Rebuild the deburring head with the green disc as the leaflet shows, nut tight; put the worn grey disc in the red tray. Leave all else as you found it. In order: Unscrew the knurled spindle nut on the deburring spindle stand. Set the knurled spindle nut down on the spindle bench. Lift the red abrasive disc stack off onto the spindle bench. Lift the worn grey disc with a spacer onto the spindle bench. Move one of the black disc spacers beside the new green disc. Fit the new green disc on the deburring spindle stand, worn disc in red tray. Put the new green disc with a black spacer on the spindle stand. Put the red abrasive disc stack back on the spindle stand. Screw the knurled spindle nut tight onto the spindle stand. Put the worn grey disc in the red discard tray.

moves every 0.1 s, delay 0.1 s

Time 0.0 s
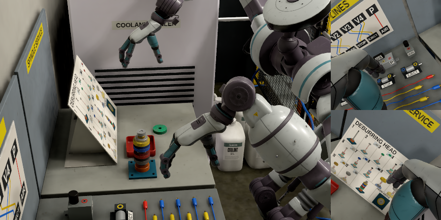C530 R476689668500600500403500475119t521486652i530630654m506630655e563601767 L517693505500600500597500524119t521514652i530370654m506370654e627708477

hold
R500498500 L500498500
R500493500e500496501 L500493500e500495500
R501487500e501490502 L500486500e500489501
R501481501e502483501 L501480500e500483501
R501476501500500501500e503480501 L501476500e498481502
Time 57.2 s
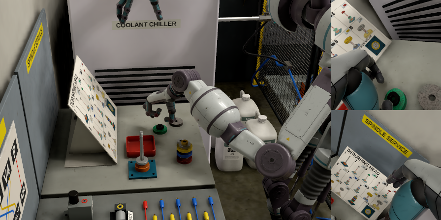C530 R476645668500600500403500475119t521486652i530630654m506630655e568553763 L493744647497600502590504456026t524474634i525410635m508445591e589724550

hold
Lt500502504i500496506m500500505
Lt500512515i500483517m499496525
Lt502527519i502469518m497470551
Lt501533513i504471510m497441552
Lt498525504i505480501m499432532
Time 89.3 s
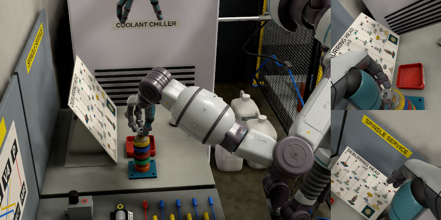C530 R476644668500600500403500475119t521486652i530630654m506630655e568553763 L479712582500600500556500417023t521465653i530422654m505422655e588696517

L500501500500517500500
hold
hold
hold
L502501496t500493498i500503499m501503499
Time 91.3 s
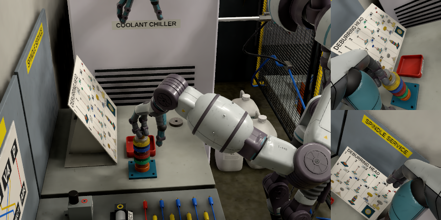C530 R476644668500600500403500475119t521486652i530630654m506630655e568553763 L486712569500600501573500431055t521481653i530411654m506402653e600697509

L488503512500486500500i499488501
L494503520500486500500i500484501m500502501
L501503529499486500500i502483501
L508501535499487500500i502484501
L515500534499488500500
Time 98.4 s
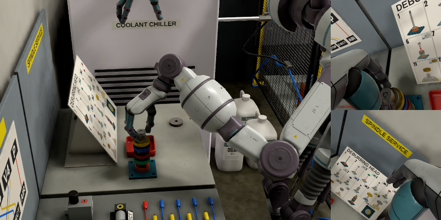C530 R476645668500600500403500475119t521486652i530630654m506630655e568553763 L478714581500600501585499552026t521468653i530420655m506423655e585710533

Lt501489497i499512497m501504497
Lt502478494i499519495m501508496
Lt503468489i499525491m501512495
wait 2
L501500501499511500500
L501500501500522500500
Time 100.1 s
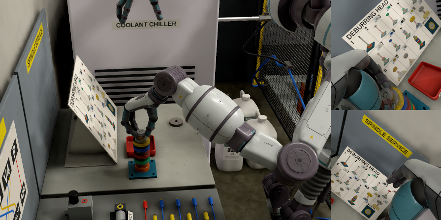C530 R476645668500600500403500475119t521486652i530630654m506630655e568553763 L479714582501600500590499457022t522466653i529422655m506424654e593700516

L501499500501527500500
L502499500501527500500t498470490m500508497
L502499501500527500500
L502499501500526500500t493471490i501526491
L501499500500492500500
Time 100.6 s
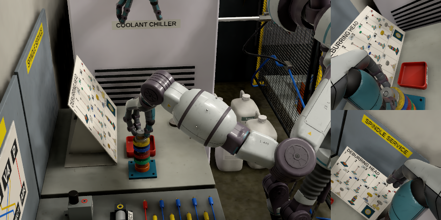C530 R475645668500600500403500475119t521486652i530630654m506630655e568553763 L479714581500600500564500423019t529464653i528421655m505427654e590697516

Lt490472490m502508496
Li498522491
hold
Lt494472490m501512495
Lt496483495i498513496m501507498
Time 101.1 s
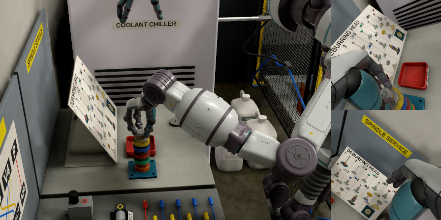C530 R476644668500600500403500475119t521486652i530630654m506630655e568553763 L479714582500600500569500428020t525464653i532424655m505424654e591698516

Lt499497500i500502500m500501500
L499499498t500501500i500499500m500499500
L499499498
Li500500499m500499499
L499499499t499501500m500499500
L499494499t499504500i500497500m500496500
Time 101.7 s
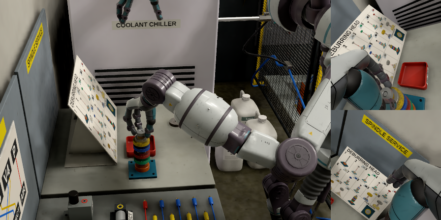C530 R476645668500600500403500475119t521486652i530630654m506630655e568553763 L479714581500600500569500428024t526466653i532420655m505422655e591697516

L499484500t497508500i499491500m501490500
L500477502t497510500i499488499m501488500
L503478507t497510500i498488499m501489500
L506486514t498510500i498491500m500490500
L509498523500498500500t498510500i499491500m500490500
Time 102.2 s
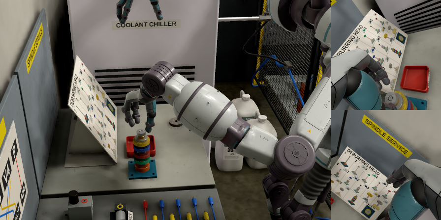C530 R476644668500600500403500475119t521486652i530630654m506630655e568553763 L479706582500600500569500428047t523476653i531408654m506409655e588694515

L512511531500495500500t499511500i500491500m500490500
L515519538500494500500t499507500i500493500m500493500
L517521542500495500500t500503500
L518522544501495500500
L518522544501494500500
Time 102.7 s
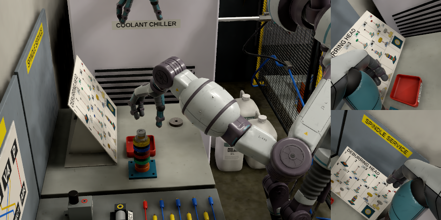C530 R476645668500600500403500475119t521486652i530630654m506630655e568553763 L486712599500600500574500433072t521489653i530396655m506396655e589701520

L518523544500494500500
L518523544500495500500
L518522544500495500500
L518523544500495500500
L518522544500495500500
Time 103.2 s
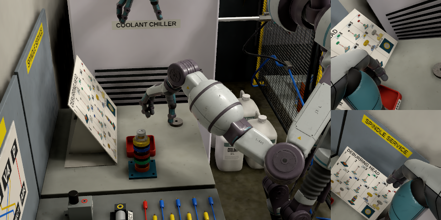C530 R476645668500600500403500475119t521486652i530630654m506630655e568553763 L496725625500600500582500442073t521489653i530396655m506396655e589714533

L518523543500495500500
L518522544500495500500
L518523544500495500500
L518522543500494500500
L517521540500495500500
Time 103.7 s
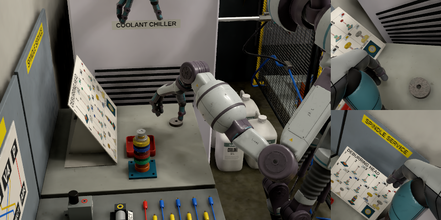C530 R476644668500600500403500475119t521486652i530630654m506630655e568553763 L506737649501600501587500451073t521489653i530396655m506396655e590725550

L514517533500496501500
L509511523500497501500
L505506511
hold
hold
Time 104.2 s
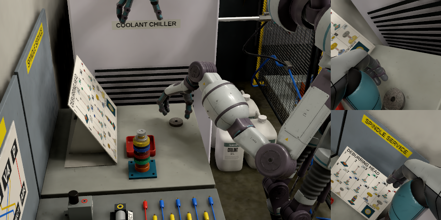C530 R476644668500600500403500475119t521486652i530630654m506630655e568553763 L511743662500600500590500456073t521489653i530396655m506396655e591730558

hold
L500508501
L500516502
L500518501
L500514500
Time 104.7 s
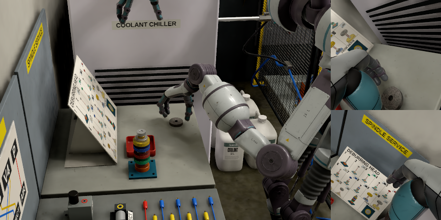C530 R476645668500600500403500475119t521486652i530630654m506630655e568553763 L511746662500600501590500456073t521489653i530396655m506396655e593731558

L500511499
L500508500
L500504500
hold
hold
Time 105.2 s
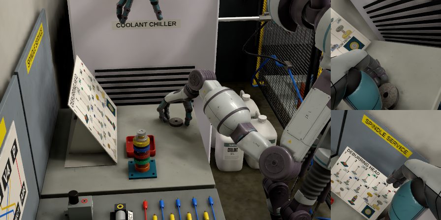C530 R476644668500600500403500475119t521486652i530630654m506630655e568553763 L511752662500600501590500456073t521489653i530396655m506396655e595732558

hold
Lt500495500i500503500m500504500
Lt500494500i500505500m500505500
Li500505500m500505500
Lt500496500i500505500m500505500
Lt500496500i500505500m500505500
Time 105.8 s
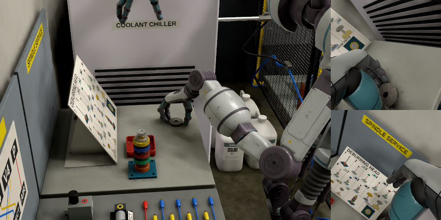C530 R476645668500600500403500475119t521486652i530630654m506630655e568553763 L511752662500600501590500456061t522483653i530401655m506402655e595732558

Li500505500m500505500
Lt500496500i500505500m500505500
Lt500496500i500505500m500505500
Lt499500500i500501500m500501500
Lt500495499i500503499m500501499
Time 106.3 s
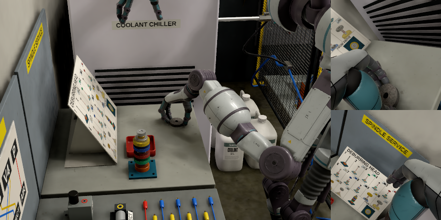C530 R476645668500600500403500475119t521486652i530630654m506630655e568553763 L511752662500600501590500456053t522481654i530407655m506408655e595732558

Lt501489499i500506499m500502499
Lt501485498i500509499m500504499
hold
Lt501485498i500510499m500506499
Li499510498
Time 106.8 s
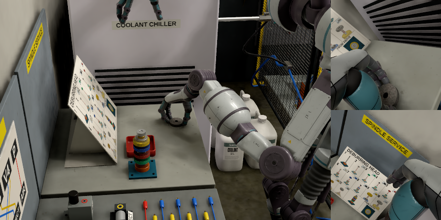C530 R476645668500600500403500475119t521486652i530630654m506630655e568553763 L511752662500600501590500456050t521479653i530408655m506408654e595732558

Lm500506499
hold
L499493500
L499481499
L495472493
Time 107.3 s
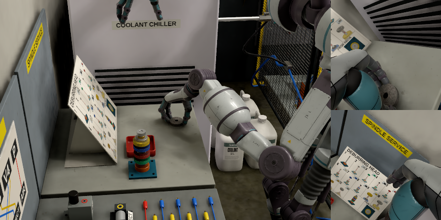C530 R476644668500600500403500475119t521486652i530630654m506630655e568553763 L511748662500600501590500456050t521479653i530408655m505408655e594731558

L489470485e485486490
L482478474500502499500
L475490464500506500500
L472500457500508500500
L470502455500508500500
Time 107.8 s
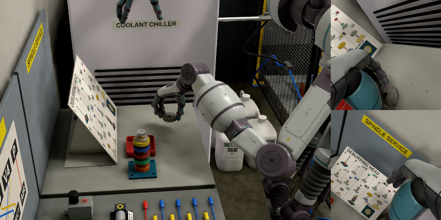C530 R476645668500600500403500475119t521486652i530630654m506630655e568553763 L501740647500600500586500449050t521479653i530408655m505408655e589723547

L469503455500507500500
L469503455500506500500
L470504455500506500500
L470503455501506500500
L473503460501506500500
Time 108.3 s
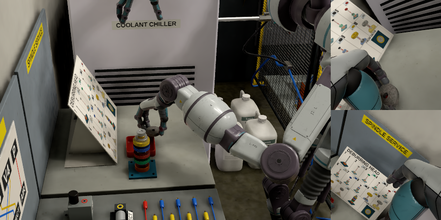C530 R476644668500600500403500475119t521486652i530630654m506630655e568553763 L486741625500600500580500440050t521479653i530408655m505408655e589716537

L477502466500505500500
L485502479
L494501491
hold
hold
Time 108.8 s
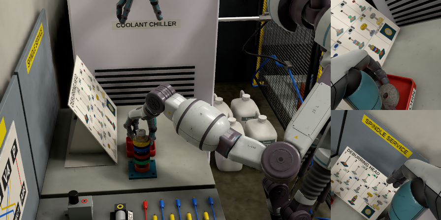C530 R476645668500600500403500475119t521486652i530630654m506630655e568553763 L478742613501600501576500435050t521479653i530408655m505408655e588711532

hold
hold
L500508500
L501516501500499500500
L501517501
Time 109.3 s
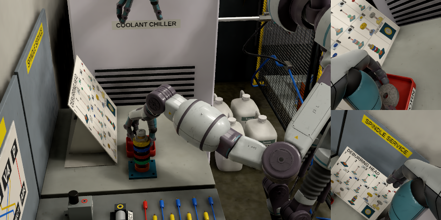C530 R476645668500600500403500475119t521486652i530630654m506630655e568553763 L478745613501600500577500436050t521479653i530408655m505408655e589713532

L500513501500499501500
L500510500
L501508500
L500503500
hold
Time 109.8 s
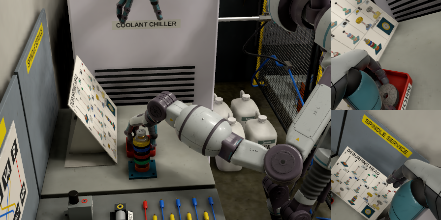C530 R476644668500600500403500475119t521486652i530630654m506630655e568553763 L478750613500600500577500436050t521479653i530408655m505408655e590714533

L500501500
hold
Lt501489499i500507499m500504499
L500500500t500496500i500502500m500501500
L500501500t500501500i500499500m500499500
hold
Li500499500m500499500
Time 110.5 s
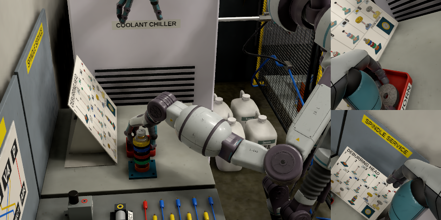C530 R476644668500600500403500475119t521486652i530630654m506630655e568553763 L478751613500600500577500436053t521481654i530407655m505407655e590715533

L500499500t500501500i500499500m500499500
L500496500t500503500i500497500m500497500
L500486500t500506500i500494500m500493500
L500476500t500504500
L502467499t500501500i500497500m500497500
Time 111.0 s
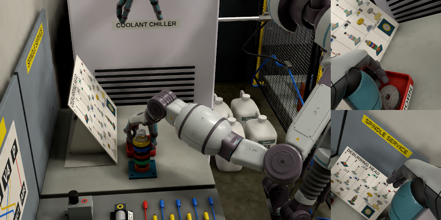C530 R476645668500600500403500475119t521486652i530630654m506630655e568553763 L478747613500600500577500436062t521485653i530402655m505402655e590714533

L505464496500500499500t500498500
L511464490
L517467485
L523472481e512488476
L526475478
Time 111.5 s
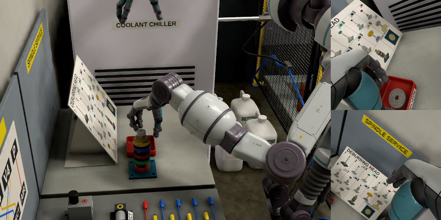C530 R476645668500600500403500475119t521486652i530630654m506630655e568553763 L484729609500600500577500436063t521484653i530400655m505400655e589708527

L524480479
L520485483
L511492491
L503497497
hold
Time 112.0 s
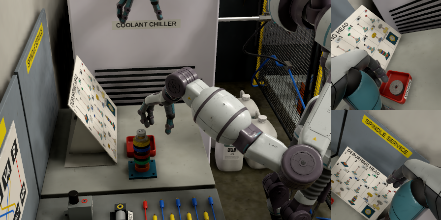C530 R476644668500600500403500475119t521486652i530630654m506630655e568553763 L494721600500600500577500436063t521484653i530400655m505400655e597704516

hold
hold
hold
hold
hold
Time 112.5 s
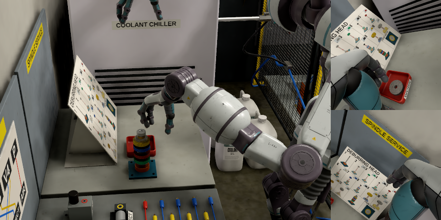C530 R476644668500600500403500475119t521486652i530630654m506630655e568553763 L493720600500600500577500436063t521484653i530400655m505400655e597704516

hold
hold
hold
hold
hold
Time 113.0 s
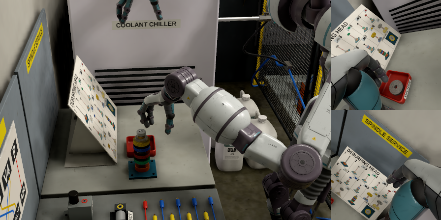C530 R476645668500600500403500475119t521486652i530630654m506630655e568553763 L493721600500600500577500436063t521484653i530400655m505400655e597704516

hold
hold
hold
hold
hold
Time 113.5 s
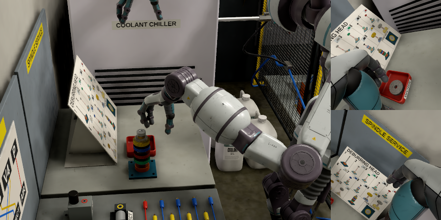C530 R476645668500600500403500475119t521486652i530630654m506630655e568553763 L493721600500600500577500436063t521484653i530400655m505400655e597704516

done
